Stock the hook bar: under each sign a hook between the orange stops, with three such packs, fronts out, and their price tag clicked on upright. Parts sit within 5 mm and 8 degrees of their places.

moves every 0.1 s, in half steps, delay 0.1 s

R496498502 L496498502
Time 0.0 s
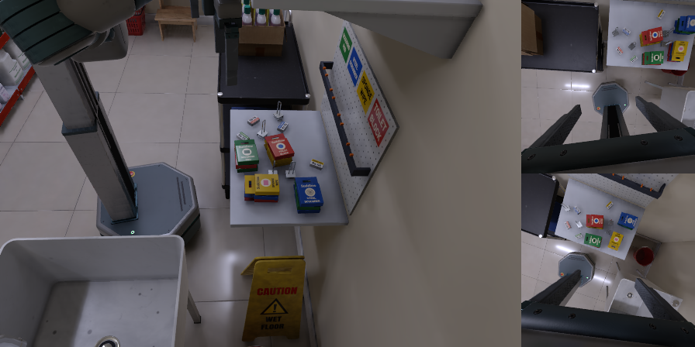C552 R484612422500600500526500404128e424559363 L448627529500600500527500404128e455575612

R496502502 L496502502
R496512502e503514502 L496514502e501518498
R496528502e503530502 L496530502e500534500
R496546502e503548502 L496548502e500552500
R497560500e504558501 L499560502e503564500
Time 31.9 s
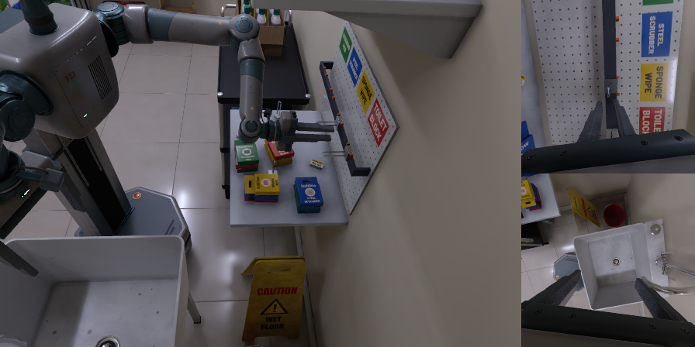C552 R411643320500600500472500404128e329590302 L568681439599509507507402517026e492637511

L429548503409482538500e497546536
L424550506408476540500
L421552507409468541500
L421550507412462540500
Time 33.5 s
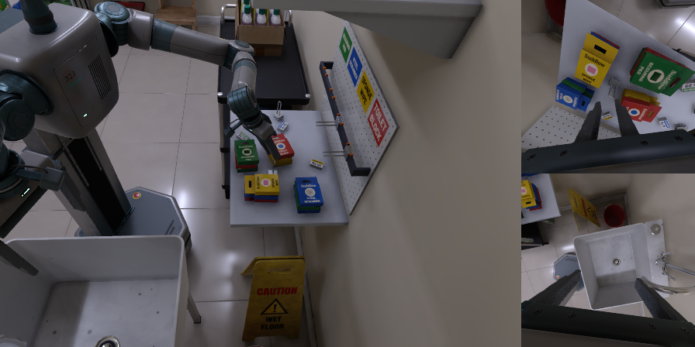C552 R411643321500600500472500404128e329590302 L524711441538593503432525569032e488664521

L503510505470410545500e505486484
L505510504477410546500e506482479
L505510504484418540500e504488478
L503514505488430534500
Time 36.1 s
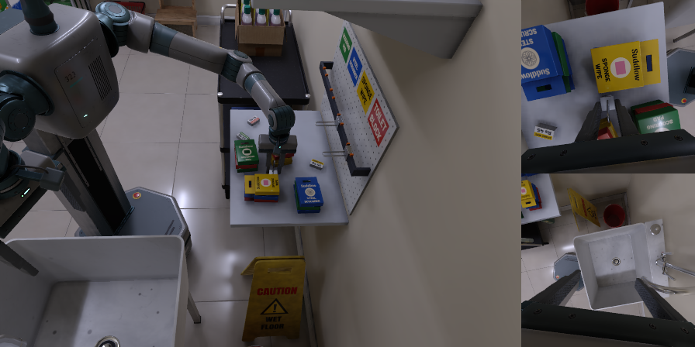C552 R411643321500600500472500404128e329590302 L525735441500600500400500496003e485672517

hold
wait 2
L498490503501500498500
L495480503501500496500
L488450503501500488500
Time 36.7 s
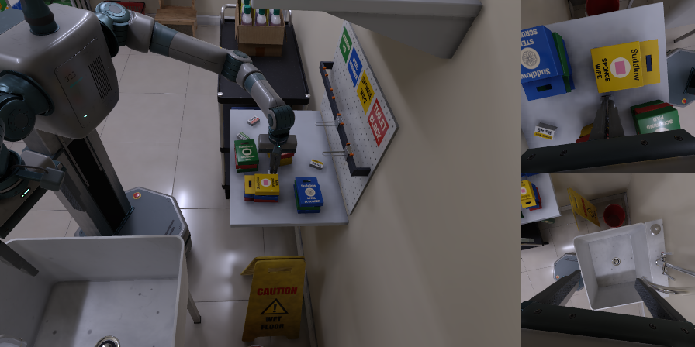C552 R411643321500600500472500404128e329590302 L525734441501600500400501496003e485672517

L481418505501500476500
L483388515502500458500
L495372529504498442500
L531370555504498427500e507442569
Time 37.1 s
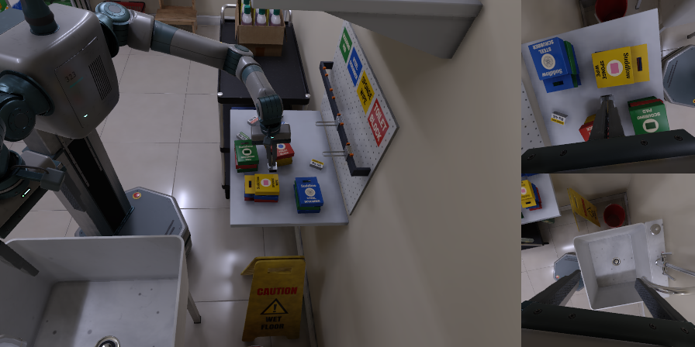C552 R411643321500600500472500404128e329590302 L523719443521598501402521496003e487667523

L565374576505498415500
L596378595504498407500
L611380605505500402500
L616378609505500400500
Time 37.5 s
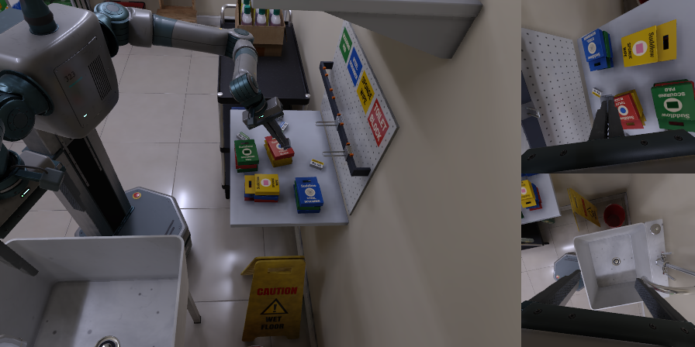C552 R411643321500600500472500404128e329590302 L536699456565576504424565496003e486659538

L613374609503500398500
L603372609503500398500
L590374606505500402500e462500590
L574392594504500417500e466502572
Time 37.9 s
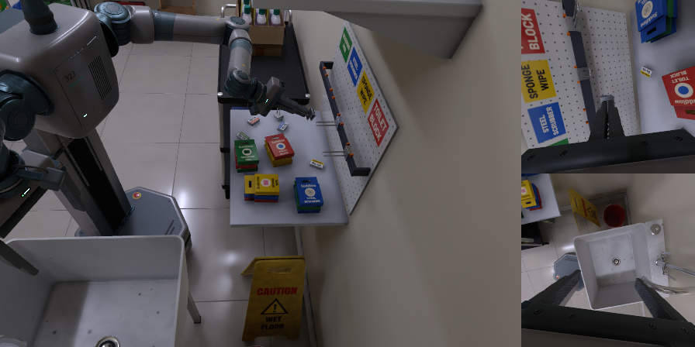C552 R411643321500600500472500404128e329590302 L554679474595530506470595498003e480657554

L557416573503500434500e472504555
L539450548502500458500
L523476526501500476500
L511492511
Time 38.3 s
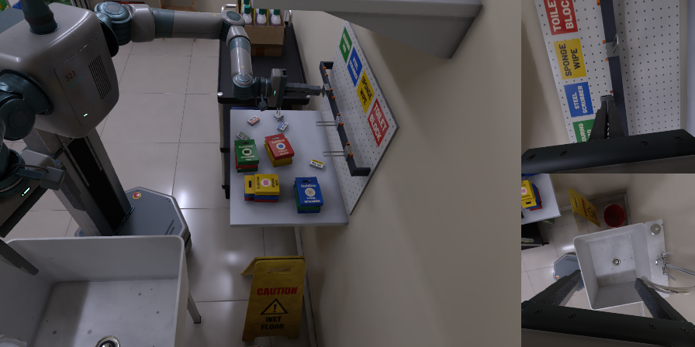C552 R411643321500600500472500404128e329590302 L562669483600501506499600500003e477658561

hold
L500496503
hold
hold
L512496501
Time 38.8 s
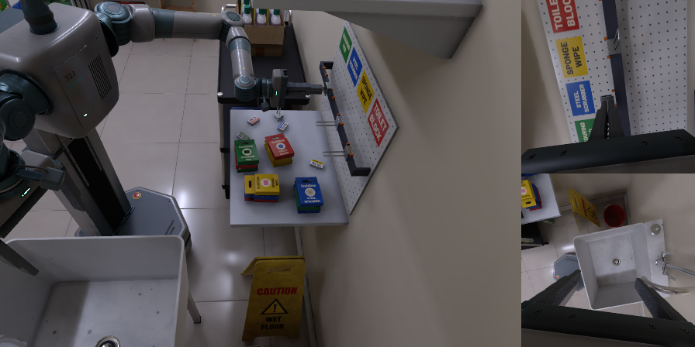C552 R411643321500600500472500404128e329590302 L563669483600500506500600500003e477658562

L523498503
L526506503
L520516503
L516516502
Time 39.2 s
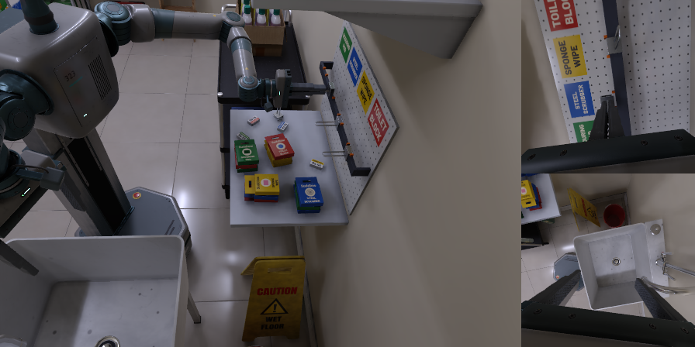C552 R411643321500600500472500404128e329590302 L566670483600500506500600500003e477659561

L513512503
L510506503
L508506503
L503510502
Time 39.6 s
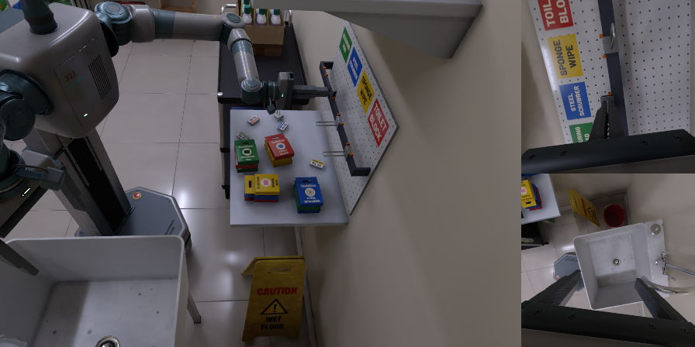C552 R411643321500600500472500404128e329590302 L568671484600499506501600500003e477659560

L503516502
hold
hold
hold
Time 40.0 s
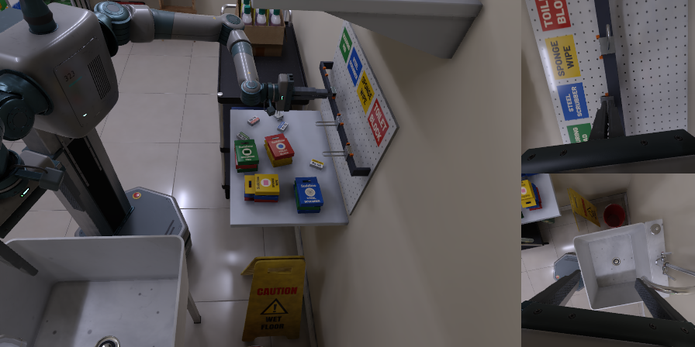C552 R411643321500600500472500404128e329590302 L568673483600500506500600500003e477661560

hold
L500508503
L498516503
L498520503e502504494
L498518503500500500500
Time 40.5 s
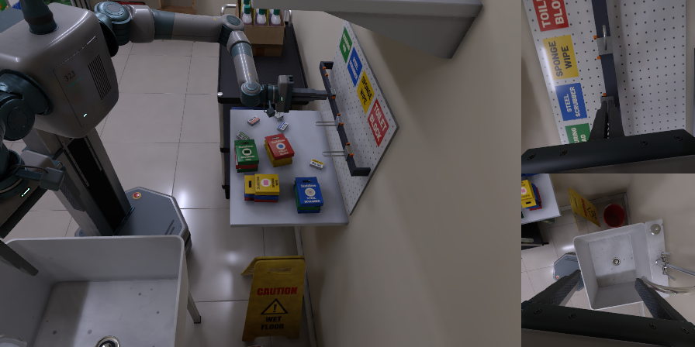C552 R411643321500600500472500404128e329590302 L568676483600500506500600500003e477662560

L498514503
L499510502
hold
hold
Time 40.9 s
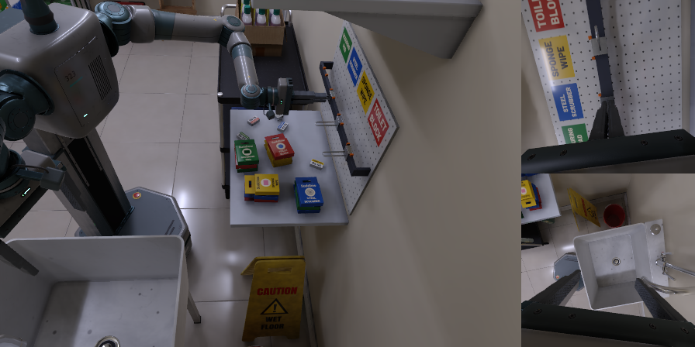C552 R411643321500600500472500404128e329590302 L568678484600500506500600500003e477662560

hold
hold
L498498503500500500523
hold
hold
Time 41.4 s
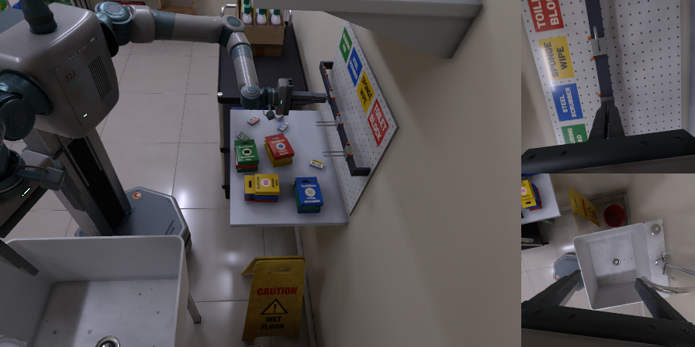C552 R411643321500600500472500404128e329590302 L568678483600500506500600500026e477662560

hold
L494498501
L489498501
L478500508
L466500524
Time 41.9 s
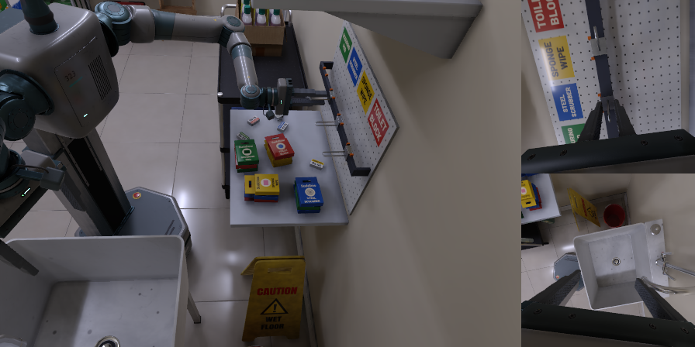C552 R411643321500600500472500404128e329590302 L567678483600500506500600500026e476662560

L467500555499500502500
L479500595
L491504625497500508500e442470600
L494512637493500515500e433458608
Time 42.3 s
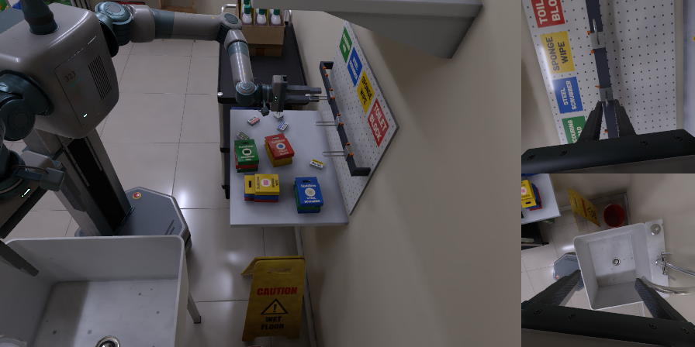C552 R411643321500600500472500404128e329590302 L563678493600501506499600500026e470661571

L476526621485498532500
L447544590476496553500
L416560556467492571505
L390570530463488586500
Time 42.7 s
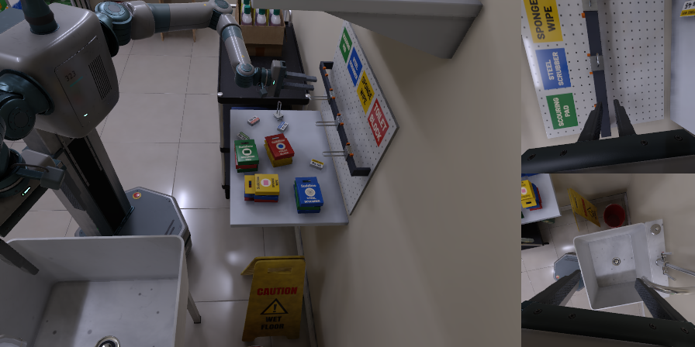C552 R411643321500600500472500404128e329590302 L560682510599516506485599493026e462655583

L375578516463484593500
L366578512463480596500e486454522
L374578515466476598500
L393574523469472598500
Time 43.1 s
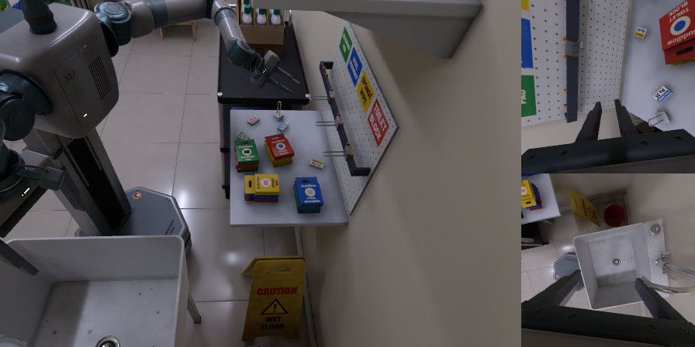C552 R411643321500600500472500404128e329590302 L540696515575566505439573469031e456646590

L428570533475470597500
L470564545480468594500
L502558550483470586500
L518552545487474571500
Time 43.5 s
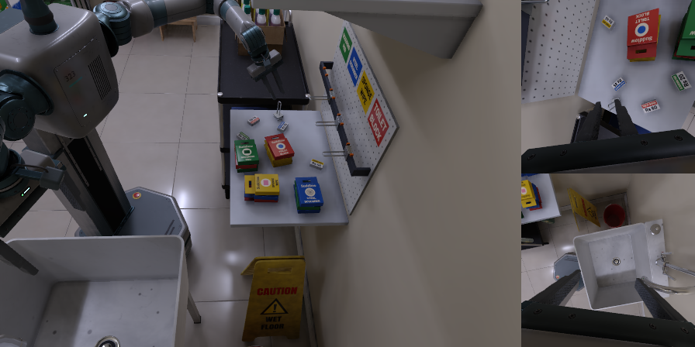C552 R411643321500600500472500404128e329590302 L530708521531595503419528449031e460644587

L517544536492480555500
L511532524497486533500
L504520514499492517500
hold
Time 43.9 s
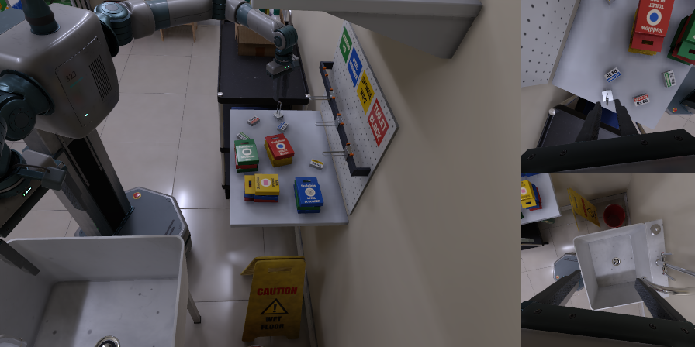C552 R412643321500600500472500404128e329590302 L533715526501600500421501439031e466646580

hold
hold
hold
hold
hold
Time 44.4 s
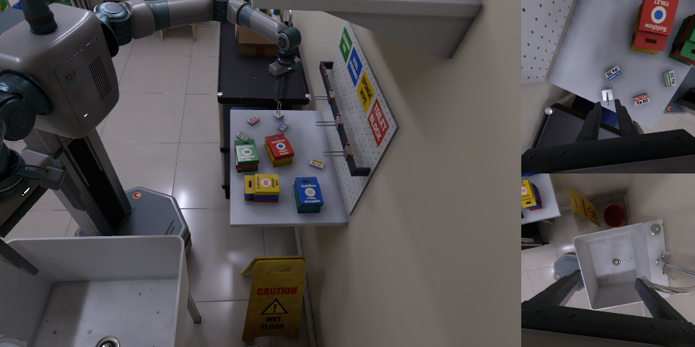C552 R411643321500600500472500404128e329590302 L533716527500600500421500438031e466646580

hold
L497498500
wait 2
L498512499
L498528499
L498550499
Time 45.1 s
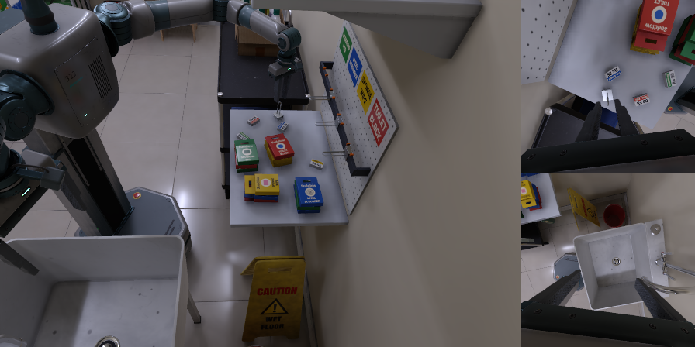C552 R411643321500600500472500404128e329590302 L533718527500600500421500439031e466647580

L498564499500498500500
L498572499
L500570500
L500558500
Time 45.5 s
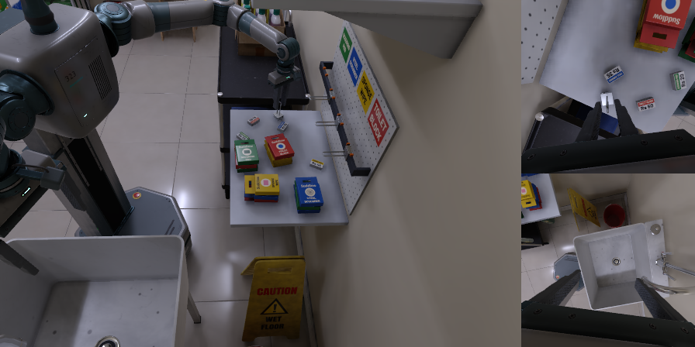C552 R411643321500600500472500404128e329590302 L533729526499600500422500438031e467652579

L499544502e502510494
L497526500e500506497
hold
hold
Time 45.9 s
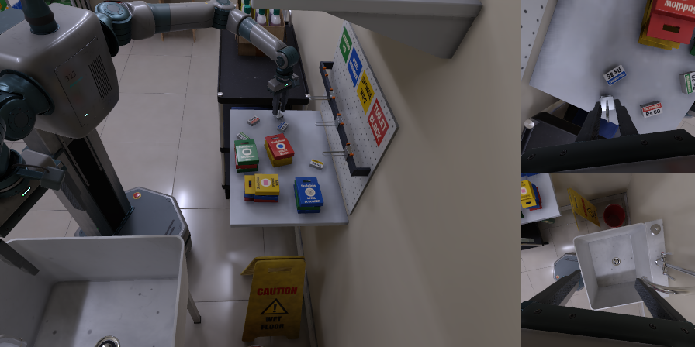C552 R411643321500600500472500404128e329590302 L533734526500600500422500438031e467653578

L499500502500500500469
hold
hold
hold
